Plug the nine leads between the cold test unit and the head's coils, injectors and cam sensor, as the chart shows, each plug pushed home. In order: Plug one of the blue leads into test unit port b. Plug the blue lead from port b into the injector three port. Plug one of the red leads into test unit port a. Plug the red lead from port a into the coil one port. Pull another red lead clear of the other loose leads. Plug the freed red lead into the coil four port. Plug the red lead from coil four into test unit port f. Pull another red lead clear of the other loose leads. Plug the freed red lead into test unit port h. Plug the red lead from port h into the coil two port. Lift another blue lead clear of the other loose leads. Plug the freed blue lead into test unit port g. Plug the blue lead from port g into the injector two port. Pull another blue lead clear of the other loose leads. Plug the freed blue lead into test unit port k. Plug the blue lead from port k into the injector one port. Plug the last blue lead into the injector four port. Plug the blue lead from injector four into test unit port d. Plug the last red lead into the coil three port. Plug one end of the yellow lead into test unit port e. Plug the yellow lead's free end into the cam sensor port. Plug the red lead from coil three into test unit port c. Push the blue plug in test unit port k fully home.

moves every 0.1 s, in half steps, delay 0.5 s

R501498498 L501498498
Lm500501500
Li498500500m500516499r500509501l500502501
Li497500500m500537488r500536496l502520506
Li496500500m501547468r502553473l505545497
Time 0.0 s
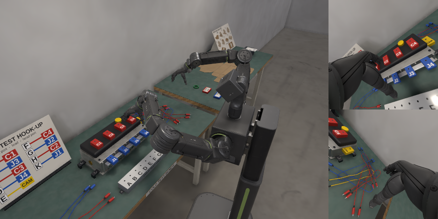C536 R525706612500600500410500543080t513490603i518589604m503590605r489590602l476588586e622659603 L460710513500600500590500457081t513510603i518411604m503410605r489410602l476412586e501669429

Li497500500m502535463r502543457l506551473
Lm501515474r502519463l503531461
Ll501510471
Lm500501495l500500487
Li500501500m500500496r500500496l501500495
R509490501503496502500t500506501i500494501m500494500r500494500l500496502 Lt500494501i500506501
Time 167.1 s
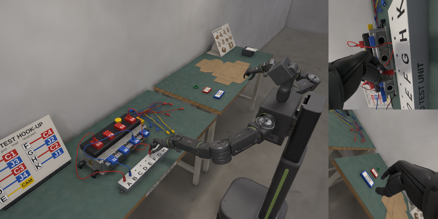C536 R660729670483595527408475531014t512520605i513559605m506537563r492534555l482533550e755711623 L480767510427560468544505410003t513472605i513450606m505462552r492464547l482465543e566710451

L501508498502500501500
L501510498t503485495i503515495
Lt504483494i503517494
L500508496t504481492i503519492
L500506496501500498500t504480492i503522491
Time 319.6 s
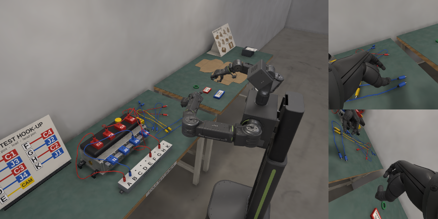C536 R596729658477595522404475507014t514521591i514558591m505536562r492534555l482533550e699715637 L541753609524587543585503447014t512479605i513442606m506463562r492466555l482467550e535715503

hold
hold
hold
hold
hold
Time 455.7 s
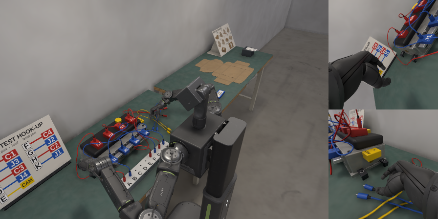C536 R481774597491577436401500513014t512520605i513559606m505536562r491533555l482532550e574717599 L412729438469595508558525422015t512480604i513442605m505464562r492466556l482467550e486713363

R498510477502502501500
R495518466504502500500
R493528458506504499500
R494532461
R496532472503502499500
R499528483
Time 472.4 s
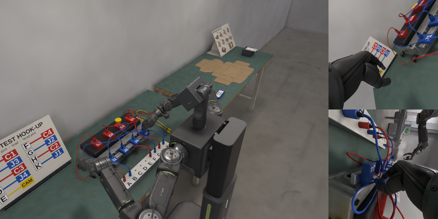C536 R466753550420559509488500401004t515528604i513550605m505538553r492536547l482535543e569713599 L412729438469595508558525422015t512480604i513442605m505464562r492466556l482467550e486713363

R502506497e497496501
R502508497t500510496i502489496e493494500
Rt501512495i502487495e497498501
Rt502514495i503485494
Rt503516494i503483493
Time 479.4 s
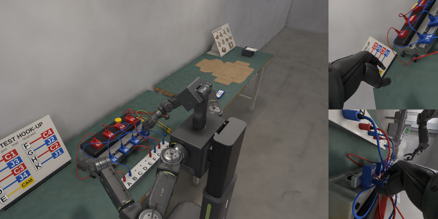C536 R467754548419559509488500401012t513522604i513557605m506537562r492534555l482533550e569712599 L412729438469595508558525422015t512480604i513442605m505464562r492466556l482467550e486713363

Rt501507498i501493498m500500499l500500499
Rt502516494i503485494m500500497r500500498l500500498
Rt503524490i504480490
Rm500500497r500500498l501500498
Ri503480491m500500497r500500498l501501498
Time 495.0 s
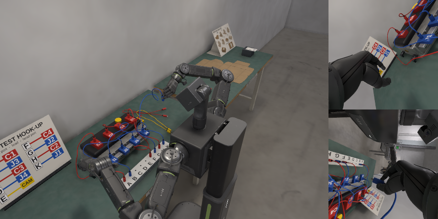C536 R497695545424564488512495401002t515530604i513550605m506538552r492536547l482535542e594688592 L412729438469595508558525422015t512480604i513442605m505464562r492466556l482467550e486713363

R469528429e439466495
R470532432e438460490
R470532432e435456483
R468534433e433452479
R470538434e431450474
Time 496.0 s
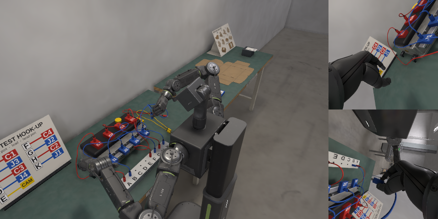C536 R482706515422562487514498401002t515530604i513550605m506538552r492536547l482535542e566673590 L412729438469595508558525422015t512480604i513442605m505464562r492466556l482467550e486713363

R475562454
R476564459
R479568466
R483572471
R484574473e423496442
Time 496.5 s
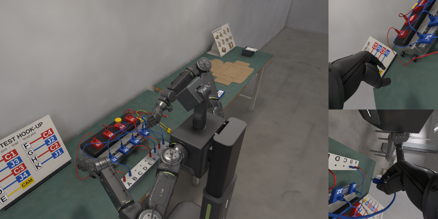C536 R476715504422562487514497401002t514530604i513550605m506538552r492536547l482535542e555664583 L412729438469595508558525422015t512480604i513442605m505464562r492466556l482467550e486713363

R487576475e423512454
R490578482e426524463
R494580487e429532470
R495580490
R498588492e429550477
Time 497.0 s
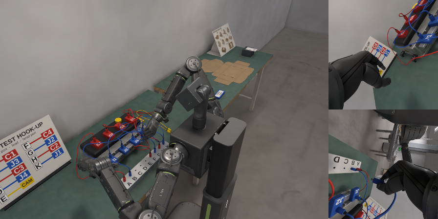C536 R471728495422562487514497401002t514530604i513550605m506538552r492536547l482535542e539657571 L412729438469595508558525422015t512480604i513442605m505464562r492466556l482467550e486713363

R499600494e429578496
R502604497e437598515
R504596500e450602523
R504568500e468578520
R504538500
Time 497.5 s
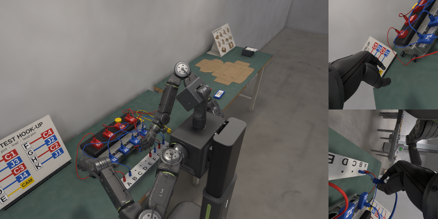C536 R468746491422562487514497401002t514530604i513550605m506538552r492536547l482535542e521664562 L412729438469595508558525422015t512480604i513442605m505464562r492466556l482467550e486713363

hold
Rt500513495i503485494
R504500500t499508498i502491497
hold
hold
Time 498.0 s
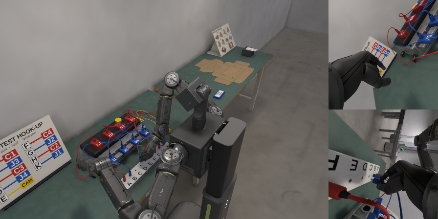C536 R467765491422562487514497401002t514530604i513550605m506538552r492536547l482535542e512681566 L412729438469595508558525422015t512480604i513442605m505464562r492466556l482467550e486713363

R503502502502500504500t500509497
R503506502503500507500e496508500
R502510504505500508500e494514501
R502512504505500508500e495518504
R502512504504500505500e495518504
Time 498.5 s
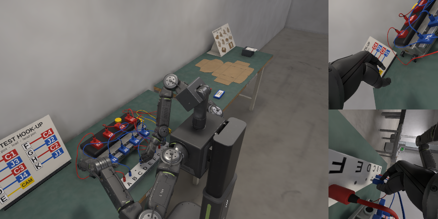C536 R468766491422562487514497401003t513528604i514550605m506538552r492536547l482535542e511681566 L412729438469595508558525422015t512480604i513442605m505464562r492466556l482467550e486713363

R503510502e497520508
R503510499502500501500t501509497e498522511
R503508499e500522512
R502508501
R502508501
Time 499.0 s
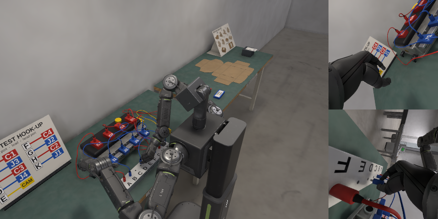C536 R468767491420559488514500401003t513528604i514550605m506538552r492536547l482535542e511683566 L412729438469595508558525422015t512480604i513442605m505464562r492466556l482467550e486713363

R502508501497500501500
R502508501t503512496i501489496
Rt504513495i502487495
R501506503t505515494i502484494
Rt505517493i503482493
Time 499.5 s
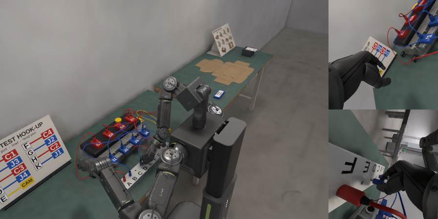C536 R468769491419558489514501401003t513528604i514550605m506538552r492536547l482535542e510687568 L412729438469595508558525422015t512480604i513442605m505464562r492466556l482467550e486713363

Rt506519493i504480492
Rt506519492i504479491
hold
R502502501
R502498501
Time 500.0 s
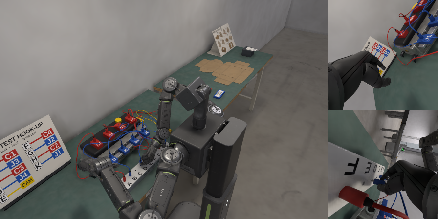C536 R468770491419558488514500401002t512530603i513551605m506538552r492536547l482535542e511689569 L412729438469595508558525422015t512480604i513442605m505464562r492466556l482467550e486713363

R503498499
R502498497
R502500497t504516494i503482493
R504502498t503518493i503481492
R503504499t503520492i504480491
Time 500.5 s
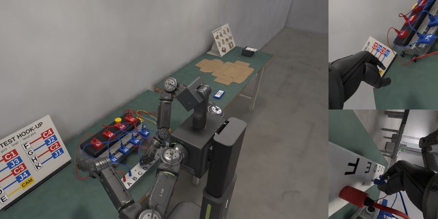C536 R468770491419558488514500401001t512530603i513551605m506538552r492536547l482535542e511689569 L412729438469595508558525422015t512480604i513442605m505464562r492466556l482467550e486713363

R503506499
Rt504520492
hold
hold
R501506503498500499500t505523489i504477489
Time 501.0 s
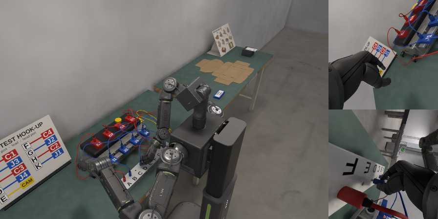C536 R468770491419558489514500401002t514530604i513550605m506538552r492536547l482535542e510688568 L412729438469595508558525422015t512480604i513442605m505464562r492466556l482467550e486713363

R499510502t505526488i505475488
R498512503i505474487
R498512503498500499500t506526488
R498512503e503524511
R499512502498500499500e503526514
Re505528515
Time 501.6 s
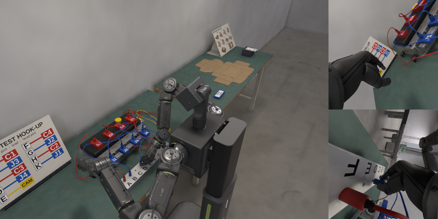C536 R468771491419558488514500401001t513530603i514550605m506538552r492536547l482535542e510689568 L412729438469595508558525422015t512480604i513442605m505464562r492466556l482467550e486713363

R502512501
hold
R503508502498500499500
R502508504
R502510504
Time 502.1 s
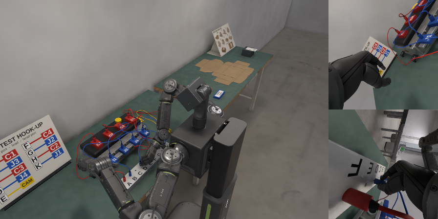C536 R467772491419558487515499401001t512531603i513551605m506538552r492536547l482535542e511693571 L412729438469595508558525422015t512480604i513442605m505464562r492466556l482467550e486713363

R500510504
R500510504
Rt508525488i506473486
R499510502
hold
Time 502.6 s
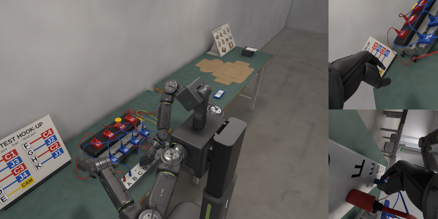C536 R467772491419558487514498401001t512531603i513551605m506538552r492536547l482535542e512695572 L412729438469595508558525422015t512480604i513442605m505464562r492466556l482467550e486713363

hold
R500508500t507519492i504479491
R500504500t502507498i501492498
R501500498500500500500t500499500i500501500
R501498498t500499500i500501500
R501496498t501498500i500501500
R506494499i500502500
R518482502t500494500i500506500m500500501r500499501l500500501
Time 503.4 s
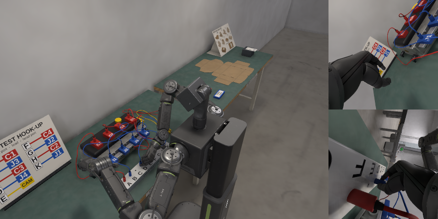C536 R467773491420558487514498401002t512530604i513551605m506538552r492536547l482535542e512695573 L412729438469595508558525422015t512480604i513442605m505464562r492466556l482467550e486713363

R535470505t500492500i500505500m500500502r500497503l501498502
R544458509m500498506r500500504l500499503
R542450508496500500500m500499507r500499503l501498504
R516438505482502498500t500499501m500499506r500500505l500499505e542486538
R485424505468506494500m500500504e556520558
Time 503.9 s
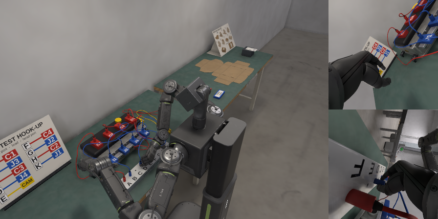C536 R467772491420558487514497401006t512527604i513554605m506538552r492536547l482535542e512695572 L412729438469595508558525422015t512480604i513442605m505464562r492466556l482467550e486713363

R459410517458510495500r500500503e572546578
R448404538455512496500r500500502l500500501
R445404565457514497500
R450408589463516498500
R458420608469518497500
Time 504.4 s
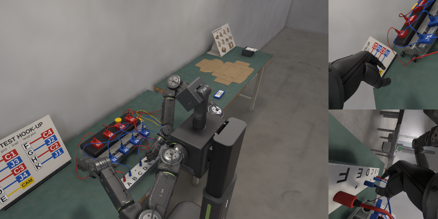C536 R473761492420558484513490401015t512520605i513559605m506536561r492534553l482532549e519689577 L412729438469595508558525422015t512480604i513442605m505464562r492466556l482467550e486713363

R467430621473520498500
R480442631480522497500
R491452636483522497500
R502460638489522495500e608550523
R510468638492522495500e604534515
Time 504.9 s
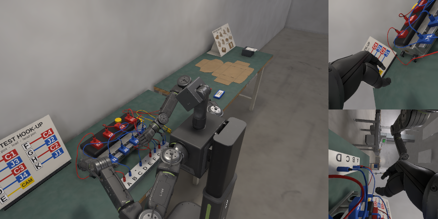C536 R462742504420554476503463407015t512520605i513559605m506536562r492534555l482532550e538701593 L412729438469595508558525422015t512480604i513442605m505464562r492466556l482467550e486713363

R519474639494522494500e601518508
R528478637495522492500e597506504
R539480635496522491500e597494499
R545484632499522490500e593490494
R555484628502522489500
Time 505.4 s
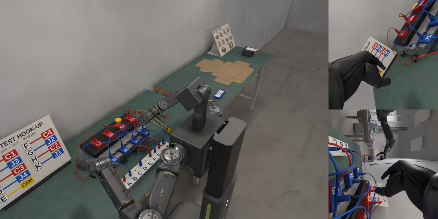C536 R460732531418554482488453413015t512520605i513559605m506536562r492534555l482532550e560712599 L412729438469595508558525422015t512480604i513442605m505464562r492466556l482467550e486713363

R561486625504524486500
R568486622505524484500
R574488619504524482500
R580488613504524482500
R588486609505524480500
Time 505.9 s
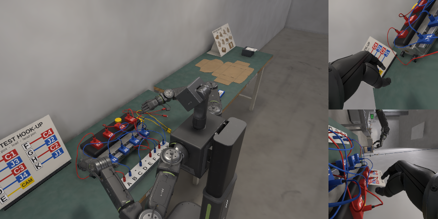C536 R468728559420559493472452417015t512520605i513559605m506536562r492534555l482532550e580712598 L412729438469595508558525422015t512480604i513442605m505464562r492466556l482467550e486713363

R594484603508524479500
R599480599509526478500
R603478592510526476500
R605474584509526475500
R604472574509526475500
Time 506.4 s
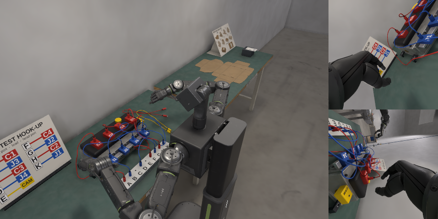C536 R483726583427568508453459422015t512520605i513559605m506536562r492534555l482532550e598710593 L412729438469595508558525422015t512480604i513442605m505464562r492466556l482467550e486713363

R596472562508524476500
R566480541
R537490520504508490500
R512496507
hold
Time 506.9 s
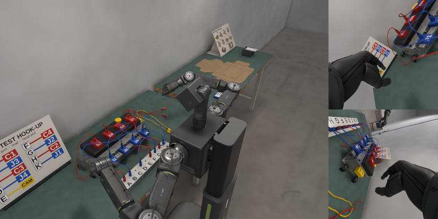C536 R504722602442578524435473429015t512520605i513559605m506536562r492534555l482532550e611708586 L412729438469595508558525422015t512480604i513442605m505464562r492466556l482467550e486713363

hold
hold
hold
hold
B499494498
